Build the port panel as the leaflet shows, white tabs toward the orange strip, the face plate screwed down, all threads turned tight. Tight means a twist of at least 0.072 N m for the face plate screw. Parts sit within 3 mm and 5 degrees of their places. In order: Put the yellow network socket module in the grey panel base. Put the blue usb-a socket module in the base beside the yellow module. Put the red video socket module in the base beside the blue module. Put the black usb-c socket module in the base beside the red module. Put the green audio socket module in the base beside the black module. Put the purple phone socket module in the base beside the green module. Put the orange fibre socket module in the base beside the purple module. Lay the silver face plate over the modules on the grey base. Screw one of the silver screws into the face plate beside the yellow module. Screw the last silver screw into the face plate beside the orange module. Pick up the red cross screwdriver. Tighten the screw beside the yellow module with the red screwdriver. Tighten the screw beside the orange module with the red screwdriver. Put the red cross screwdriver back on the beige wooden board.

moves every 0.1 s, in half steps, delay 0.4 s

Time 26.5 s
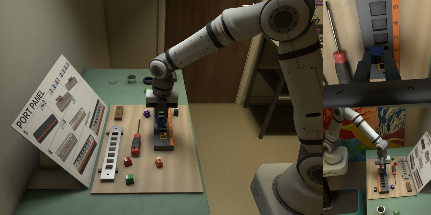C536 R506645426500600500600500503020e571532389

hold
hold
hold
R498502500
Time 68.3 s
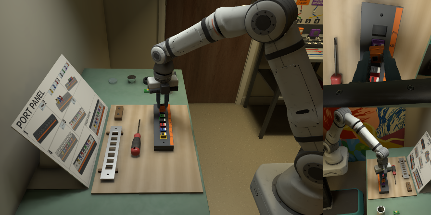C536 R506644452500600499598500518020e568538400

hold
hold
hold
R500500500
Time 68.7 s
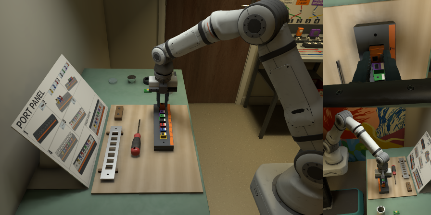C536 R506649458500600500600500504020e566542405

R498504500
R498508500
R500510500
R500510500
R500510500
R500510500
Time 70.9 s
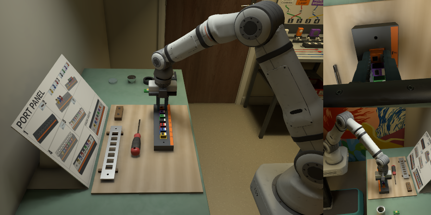C536 R506653458500600500600500505021e565544407

R497486494500500502503
R486476480501500504500
R473472460503500508506
R456478438504500513500
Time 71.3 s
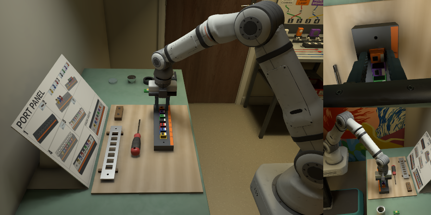C536 R506653458500600500600500505031e565544407

R442484420504500517507
R435488409505500521500
R432492406505500521506
R432494404505500521500
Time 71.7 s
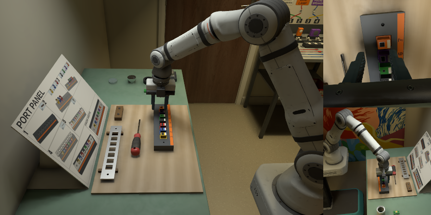C536 R502648452495600501600504505040e566541403

R432498404505500523506
R432500404505500523500
R434502407505500521505
R435504413506500519500
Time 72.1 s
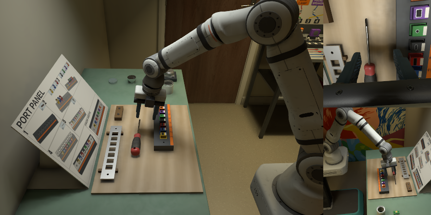C536 R488646433482598505598518505053e566537393

R445504424504500519500
R461502444502500514500
R476502467501500508500
R490502485
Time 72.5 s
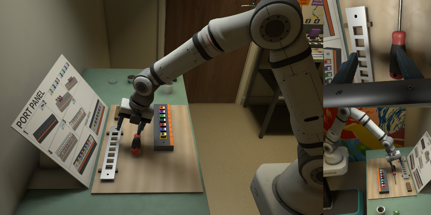C536 R474646413467594509594533506064e563535383

R499500496500498502503
hold
R500498500500500500500
R500500500
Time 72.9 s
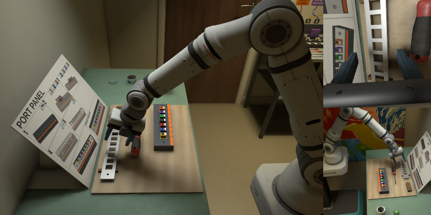C536 R466647402459591511591540506064e561536377

hold
hold
hold
R498504502499500494500
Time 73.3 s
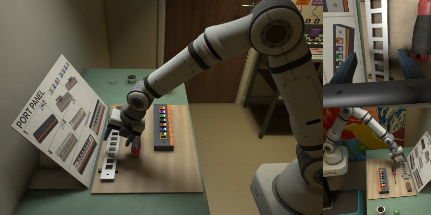C536 R466647402459590511591541507067e561535377

R496510501496500485496
R490518503491500473500
R487522504491500464494
R485526504489500458500
R485528504489500460497
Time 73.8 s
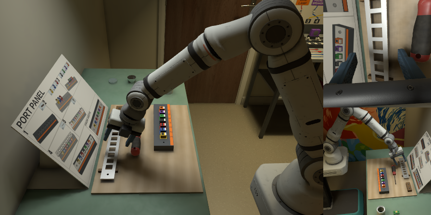C536 R466647402460591511592539507067e560536377

R490532503492500469500
R494532501495500479500
R498524500
R500516500498500498460
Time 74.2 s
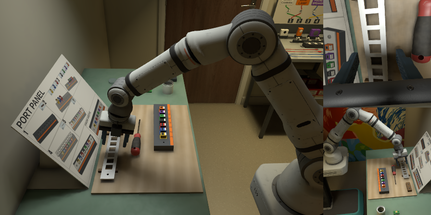C536 R464652403483598504599517505061e550544380

R502508500500500500460
R500504500500500500460
R500502500500500500490
R500502500500500500490
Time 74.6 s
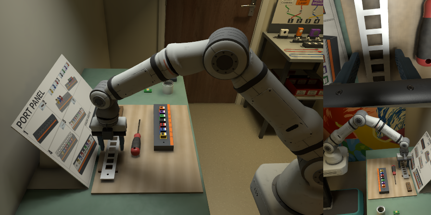C536 R462658403500600500600500505058e541554383

R500502500500500500490
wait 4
R500490500
R502474502
R511452508
R524440517
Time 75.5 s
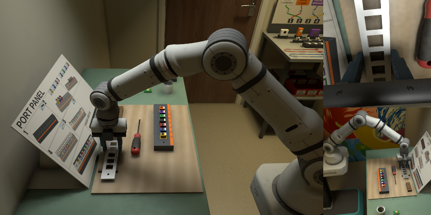C536 R462659403500600500600500505044e540554383

R546448536
R568466551
R583484561
R588494566
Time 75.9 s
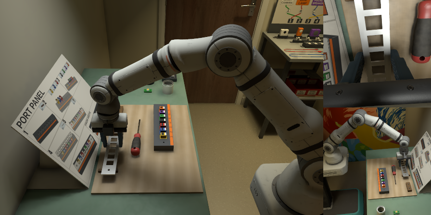C536 R464652404500600500600500505044e542552382

R590498568
R590498568
R590498566
R586502566
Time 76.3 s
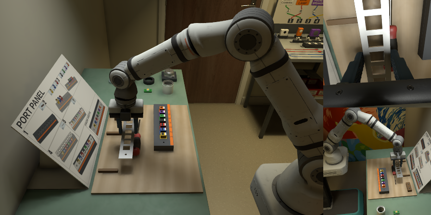C536 R478646415500600500600500505044e553543386

R571506556
R555512542
R531516522
R513514510
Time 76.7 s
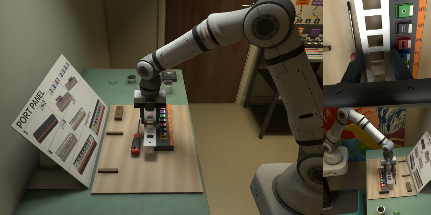C536 R497646430500600500600500505044e564537391

R504508503
hold
hold
hold
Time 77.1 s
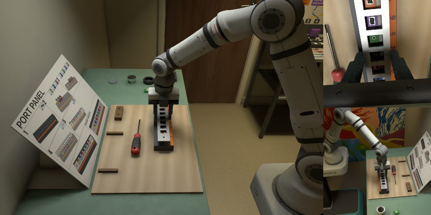C536 R507649437500600500600500505044e569535395

R498500500
R500504500
R500508500
R500508500
R500508500
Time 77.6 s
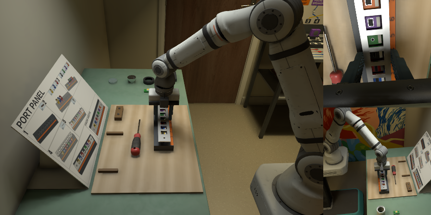C536 R507650438500600500600500505044e569536395

R500508500
R500510500
R500510498
R500510498
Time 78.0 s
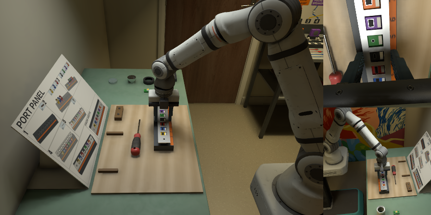C536 R507651438500600500600500504044e568536395

R500508500
R502508500
hold
R500504500
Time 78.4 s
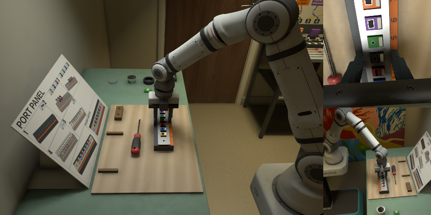C536 R507654437500600500600500504044e567537396

R500504500
hold
R500500500
hold
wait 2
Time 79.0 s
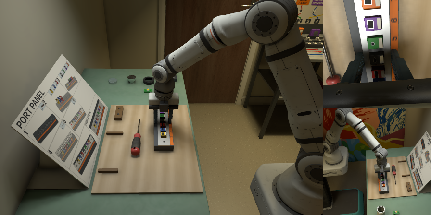C536 R507654437500600500600500504044e566537396

R500500500500500500511
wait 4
R500496500
R500488500500498500496
R492478503502490502500
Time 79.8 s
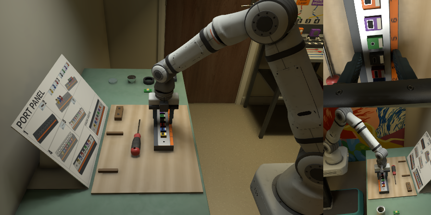C536 R507654437500600500600500505055e567537396

R479472507503478504488
R460474513507458509500
R445480519511438511491
R434486524515426512500
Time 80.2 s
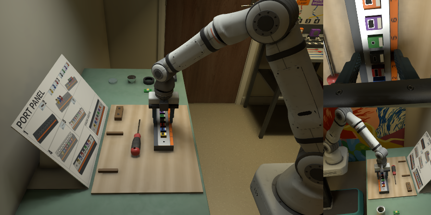C536 R507653438500600500600500506055e567537396

R428490525519422513492
R428494525521422511500
R430496523519422507497
R433502521515422496500
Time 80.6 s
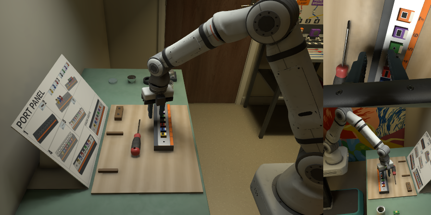C536 R498648441492600505591505540034e567537395

R435510522510420487500
R435516520505420480500
R437518520499422478500
R441518518497424479500
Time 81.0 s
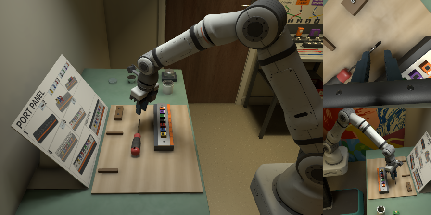C536 R483647446482598511555501584023e562541396

R445518517494428481500
R456514512494442485500
R469510508495460491500
R485504504498480498500
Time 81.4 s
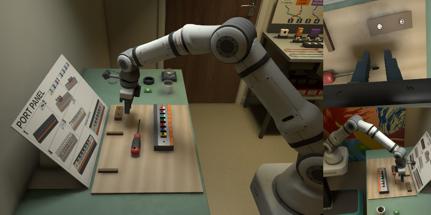C536 R469650450492600505499495600023e549553402

R496500501500494500500
hold
hold
R500504502500500500497
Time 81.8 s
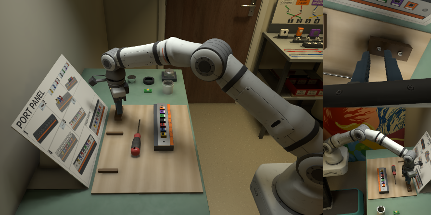C536 R461653452500600500462500593023e539569407

R500508502500500500495
R498516500
R498522500
R498520500
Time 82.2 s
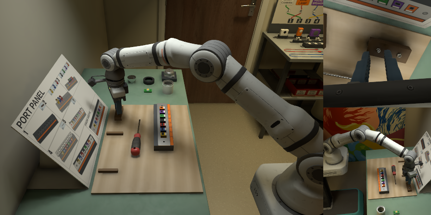C536 R460653452500600500461500592023e538571407

R498514500
hold
R500502500
hold
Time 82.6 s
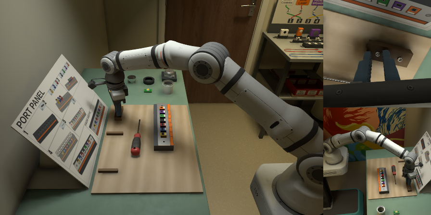C536 R460657452500600500461500592018e538572408

R500502500500500500482
hold
hold
hold
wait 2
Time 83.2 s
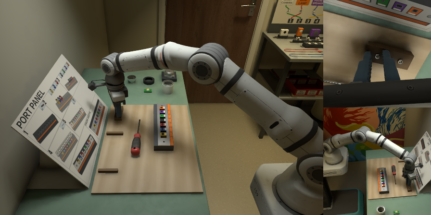C536 R460657452500600500462500592017e537573408

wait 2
R500494500
R502484498500496500500
R507464493500484500500
R518450486500468500500
R534448468498448500500
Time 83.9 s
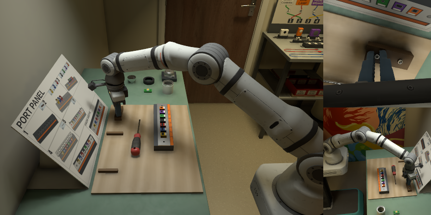C536 R460657452500600500462500592008e537573408

R548460458498432500500
R561478448498424500500
R568490440498420500500
R571496437500420500500
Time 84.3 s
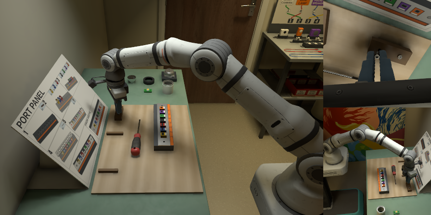C536 R461651451500600500451500587008e540568406

R571498437500420498500
R571500437500420498500
R571500439498418500500
R571498439498418500500
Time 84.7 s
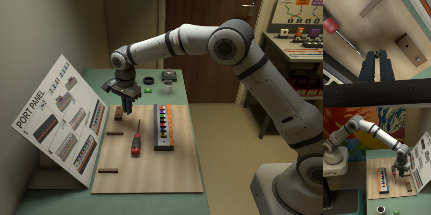C536 R473646440499600500413500550008e549552399

R571498439498420500500
R569500438498422498500
R566502442500426498500
R552508454500440500500
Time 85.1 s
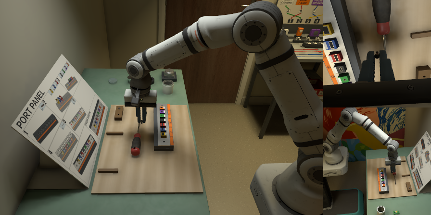C536 R488646427500600500400500493008e560540391

R539514467498456500500
R520516485498476500500
R507514495
R500508498
